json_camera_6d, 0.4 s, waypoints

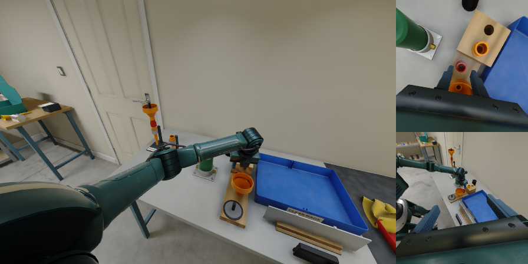R 462 43 84, -53 3 85, 68 -58 44, 110. L 192 160 631, 3 66 75, 99 8 -10, 40. Base. Head 26 32. Camera 599, 0 -85 -53
{"right": {"position": [0.462, 0.043, 0.084], "rotation": [-0.506, -0.814, -0.285, 0.683, -0.580, 0.443], "gripper": 0.110}, "left": {"position": [0.192, 0.160, 0.631], "rotation": [0.125, -0.749, 0.650, 0.992, 0.076, -0.103], "gripper": 0.040}, "base": [0.000, 0.000, 0.000], "head": [0.453, 0.559]}

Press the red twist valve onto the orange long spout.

{"right": {"position": [0.462, 0.043, 0.084], "rotation": [-0.506, -0.814, -0.286, 0.683, -0.580, 0.443], "gripper": 0.110}, "left": {"position": [0.194, 0.172, 0.638], "rotation": [0.122, -0.747, 0.653, 0.992, 0.073, -0.103], "gripper": 0.040}, "base": [0.000, 0.000, 0.000], "head": [0.453, 0.559]}
